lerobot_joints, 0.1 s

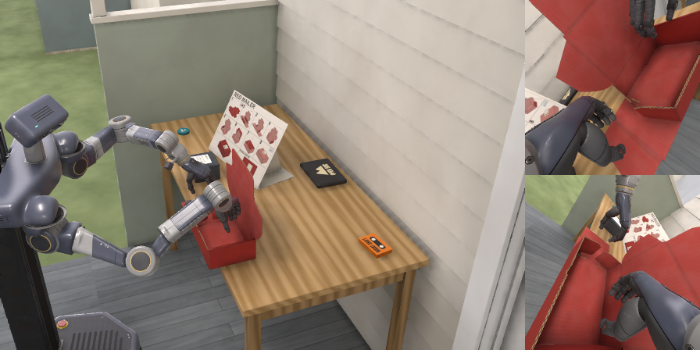R joints 14 79 -42 52 78 -88 -60, 634 -62 902, 20 2 -98, 8 100 4, 44, tips 15 17 124, 21 77 125, 4 77 125, -12 77 122, -28 79 109. L joints 52 91 -80 99 69 -69 35, 550 198 874, 3 4 -100, -97 24 -2, 45, tips 15 -17 124, 21 -77 125, 4 -77 125, -12 -77 121, -27 -80 110. Torso joints 409. Base. Camera 547 -1662 2085, 11 84 -52, 99 -13 0
{"right_j1.pos": 14.3, "right_j2.pos": 79.0, "right_j3.pos": -42.5, "right_j4.pos": 52.1, "right_j5.pos": 77.6, "right_j6.pos": -87.9, "right_j7.pos": -60.1, "right_grip.pos": 46, "right_thumb_x.pos": 14.5, "right_thumb_y.pos": 17.5, "right_thumb_z.pos": 124.0, "right_index_x.pos": 20.9, "right_index_y.pos": 76.9, "right_index_z.pos": 125.5, "right_middle_x.pos": 3.9, "right_middle_y.pos": 76.8, "right_middle_z.pos": 124.9, "right_ring_x.pos": -12.5, "right_ring_y.pos": 77.3, "right_ring_z.pos": 121.8, "right_little_x.pos": -27.8, "right_little_y.pos": 79.5, "right_little_z.pos": 109.3, "left_j1.pos": 52.4, "left_j2.pos": 90.8, "left_j3.pos": -79.7, "left_j4.pos": 99.3, "left_j5.pos": 68.9, "left_j6.pos": -69.5, "left_j7.pos": 34.8, "left_grip.pos": 47, "left_thumb_x.pos": 15.1, "left_thumb_y.pos": -16.6, "left_thumb_z.pos": 124.1, "left_index_x.pos": 20.7, "left_index_y.pos": -77.1, "left_index_z.pos": 125.5, "left_middle_x.pos": 4.2, "left_middle_y.pos": -76.6, "left_middle_z.pos": 125.4, "left_ring_x.pos": -12.2, "left_ring_y.pos": -77.2, "left_ring_z.pos": 121.3, "left_little_x.pos": -27.4, "left_little_y.pos": -79.5, "left_little_z.pos": 109.5, "t1.pos": 408.5, "forward.pos": 0.0, "left.pos": 0.0, "turn_left.pos": 0.0}

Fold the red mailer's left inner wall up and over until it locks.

{"right_j1.pos": 14.4, "right_j2.pos": 78.9, "right_j3.pos": -42.5, "right_j4.pos": 52.1, "right_j5.pos": 77.6, "right_j6.pos": -87.8, "right_j7.pos": -60.1, "right_grip.pos": 47, "right_thumb_x.pos": 14.6, "right_thumb_y.pos": 17.2, "right_thumb_z.pos": 124.0, "right_index_x.pos": 20.9, "right_index_y.pos": 76.7, "right_index_z.pos": 125.5, "right_middle_x.pos": 4.0, "right_middle_y.pos": 76.9, "right_middle_z.pos": 124.9, "right_ring_x.pos": -12.5, "right_ring_y.pos": 77.1, "right_ring_z.pos": 121.8, "right_little_x.pos": -27.7, "right_little_y.pos": 79.1, "right_little_z.pos": 109.3, "left_j1.pos": 47.0, "left_j2.pos": 89.8, "left_j3.pos": -83.0, "left_j4.pos": 98.4, "left_j5.pos": 60.0, "left_j6.pos": -74.8, "left_j7.pos": 54.1, "left_grip.pos": 47, "left_thumb_x.pos": 15.1, "left_thumb_y.pos": -16.7, "left_thumb_z.pos": 124.1, "left_index_x.pos": 20.7, "left_index_y.pos": -76.5, "left_index_z.pos": 125.7, "left_middle_x.pos": 4.2, "left_middle_y.pos": -76.7, "left_middle_z.pos": 125.4, "left_ring_x.pos": -12.2, "left_ring_y.pos": -77.3, "left_ring_z.pos": 121.3, "left_little_x.pos": -27.5, "left_little_y.pos": -78.9, "left_little_z.pos": 109.5, "t1.pos": 409.1, "forward.pos": -0.1, "left.pos": -0.1, "turn_left.pos": 0.0}
